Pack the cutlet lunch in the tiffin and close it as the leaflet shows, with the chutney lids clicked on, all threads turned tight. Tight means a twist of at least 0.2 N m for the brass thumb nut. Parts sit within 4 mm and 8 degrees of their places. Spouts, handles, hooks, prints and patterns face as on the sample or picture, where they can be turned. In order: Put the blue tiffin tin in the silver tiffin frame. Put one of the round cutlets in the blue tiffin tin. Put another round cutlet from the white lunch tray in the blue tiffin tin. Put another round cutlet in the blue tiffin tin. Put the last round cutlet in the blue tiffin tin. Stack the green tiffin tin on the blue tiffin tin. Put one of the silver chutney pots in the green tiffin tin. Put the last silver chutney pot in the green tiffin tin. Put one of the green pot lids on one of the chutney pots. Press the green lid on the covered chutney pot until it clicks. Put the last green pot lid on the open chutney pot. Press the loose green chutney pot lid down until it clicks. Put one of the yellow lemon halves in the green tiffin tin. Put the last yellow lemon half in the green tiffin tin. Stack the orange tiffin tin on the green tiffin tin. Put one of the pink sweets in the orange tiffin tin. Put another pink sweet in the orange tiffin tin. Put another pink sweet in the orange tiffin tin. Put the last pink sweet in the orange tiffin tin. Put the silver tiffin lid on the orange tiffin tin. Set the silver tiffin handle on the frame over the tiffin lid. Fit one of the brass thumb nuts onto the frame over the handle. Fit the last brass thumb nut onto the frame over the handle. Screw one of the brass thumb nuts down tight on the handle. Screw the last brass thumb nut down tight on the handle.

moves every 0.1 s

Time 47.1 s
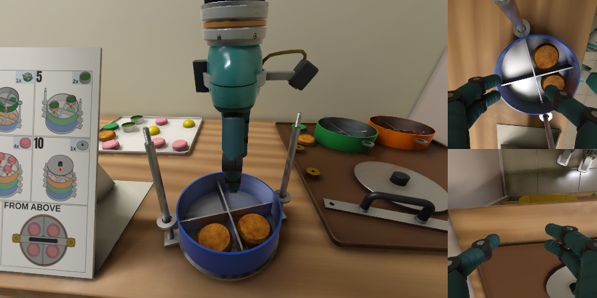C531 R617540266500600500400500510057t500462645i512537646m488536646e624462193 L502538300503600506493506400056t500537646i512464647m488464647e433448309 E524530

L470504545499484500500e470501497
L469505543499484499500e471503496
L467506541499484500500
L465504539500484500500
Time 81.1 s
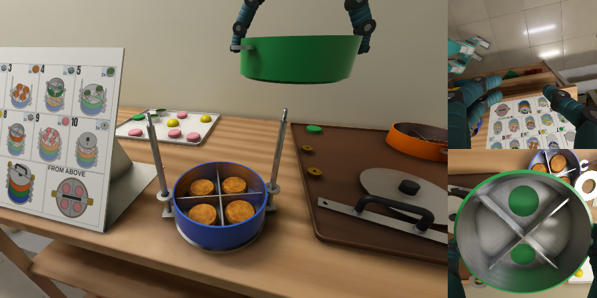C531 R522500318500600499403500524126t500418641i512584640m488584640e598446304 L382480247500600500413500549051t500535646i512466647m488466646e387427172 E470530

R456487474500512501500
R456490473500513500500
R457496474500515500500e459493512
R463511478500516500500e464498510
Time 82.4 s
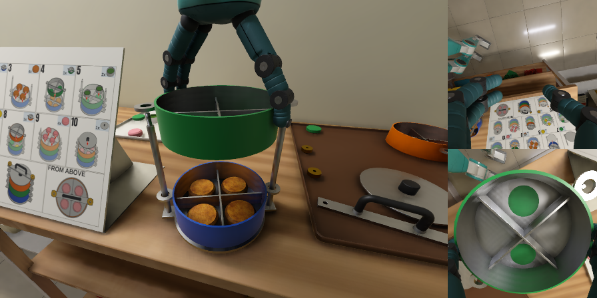C531 R498517303499600499420500560126t500418641i512584640m488584640e572451314 L382480247500600500413500549051t500535646i512466647m488466646e387427172 E470530

R500500499
R500502498
R501504498500501501500
R501504498
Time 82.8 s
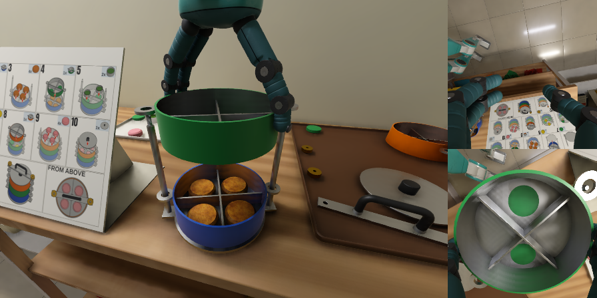C531 R498518302499600499420500560126t500418641i512584640m488584640e572452314 L382480247500600500413500549051t500535646i512466647m488466646e387427172 E470530

R500505499500500500500
R500505500
R500505500
R500505500
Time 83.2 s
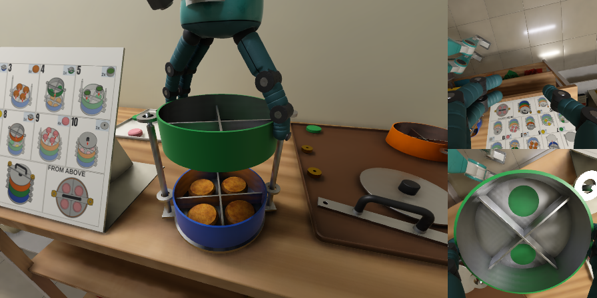C531 R498521302499600499420500560126t500418641i512584640m488584640e572453314 L382480247500600500413500549051t500535646i512466647m488466646e387427172 E470530

R500505500
R500505500
R500505500
R500505500
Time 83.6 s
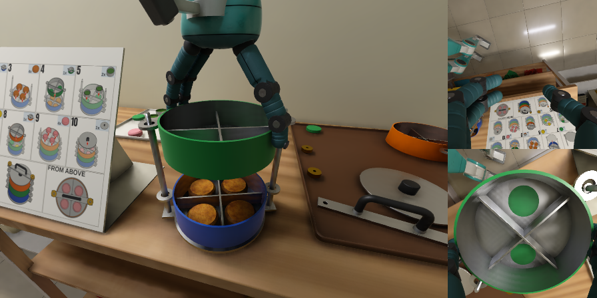C531 R498523302499600499420500560126t500418641i512584640m488584640e572454315 L382480247500600500413500549051t500535646i512466647m488466646e387427172 E470530

R500504500
R500499500
R501499500
hold
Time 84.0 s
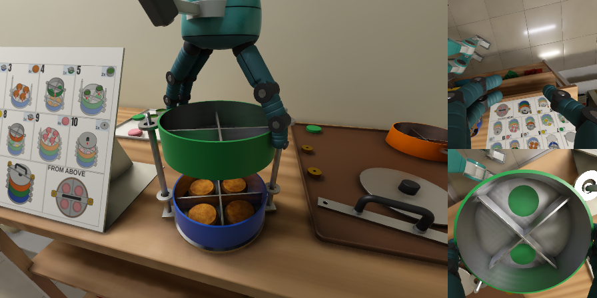C531 R498523302499600499420500560126t500418641i512584640m488584640e572454314 L382480247500600500413500549051t500535646i512466647m488466646e387427172 E470530

hold
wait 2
R500498500
R500497500
hold
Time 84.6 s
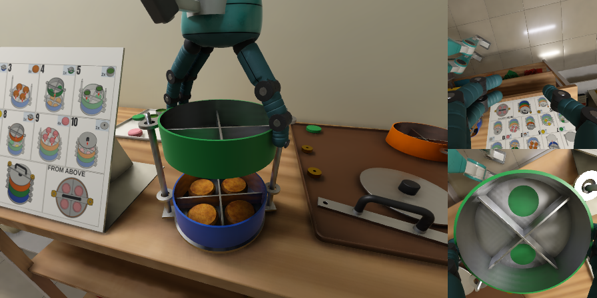C531 R498523302499600499420500560126t500418641i512584640m488584640e572454314 L382480247500600500413500549051t500535646i512466647m488466646e387427172 E470530

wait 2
R499500500
R499501501
R499503502
R500504501
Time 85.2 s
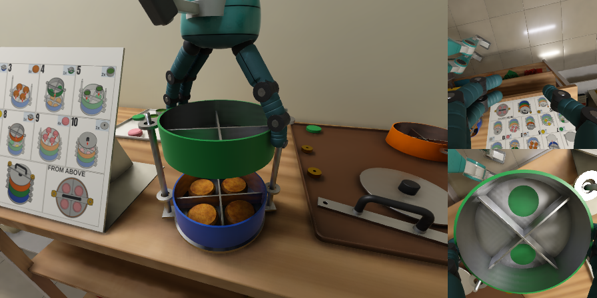C531 R497523302499600499420500560126t500418641i512584640m488584640e572455315 L382480247500600500413500549051t500535646i512466647m488466646e387427172 E470530

R500504500
R500502500501500500500
R500500500
hold
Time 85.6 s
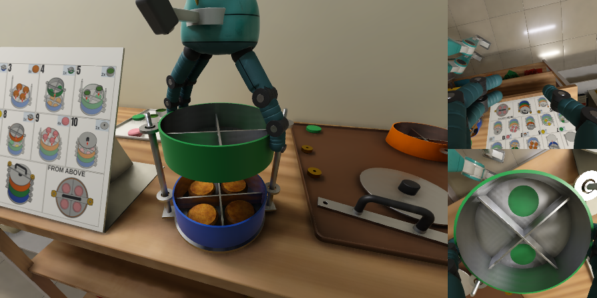C531 R497524302499600499420499561126t500418641i512584640m488584640e571455315 L382480247500600500413500549051t500535646i512466647m488466646e387427172 E470530

hold
R500509500
R500519500
R500527499
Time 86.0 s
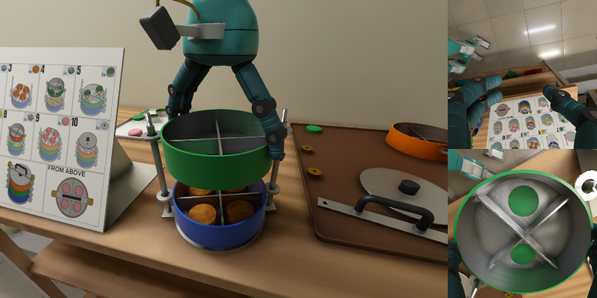C531 R497528302499600499420499561126t500418641i512584640m488584640e571457315 L382480247500600500413500549051t500535646i512466647m488466646e387427172 E470530

R500529500
R500528500
R500524500
R500516499
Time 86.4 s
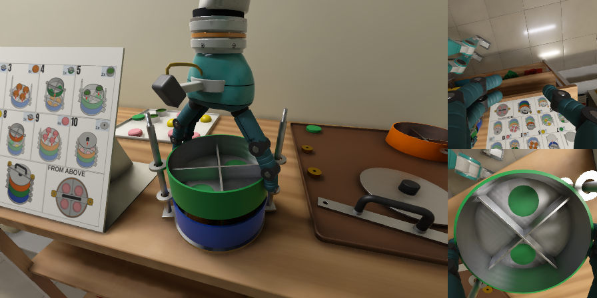C531 R497540302499600499420499560126t500418641i512584640m488584640e570464316 L382480247500600500413500549051t500535646i512466647m488466646e387427172 E470530

R500509500
R500504500
R500502500t500518507i500484507m500484507
Rt500506503i500495503m500495503
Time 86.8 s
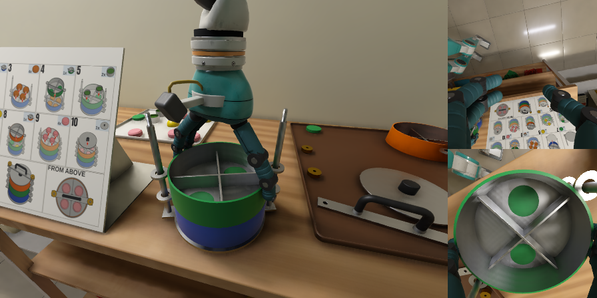C531 R497543302499600500420499561126t500417640i512585639m488585639e569466316 L382480247500600500413500549051t500535646i512466647m488466646e387427172 E470530

Rt500499500i500501500m500501500
Rt500498499i500502499m500502499
Rt500498498i500502498m500502498
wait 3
Rt500497498
Rt500496498i500501500m500501500
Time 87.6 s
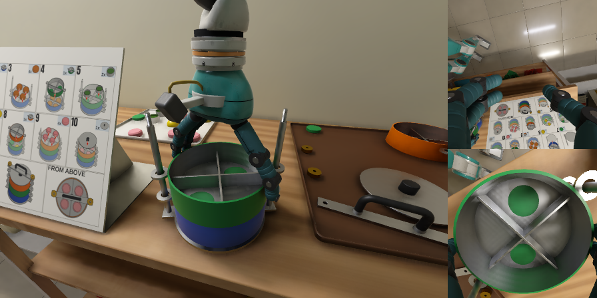C531 R497543302499600500420499561126t500413637i512587637m488587637e569466316 L382480247500600500413500549051t500535646i512466647m488466646e387427172 E470530

Rt500496498
Ri500501500m500501500
Ri500501500m500501500
R500498500
R500490500500499500500
R500480500500498500500e501486499
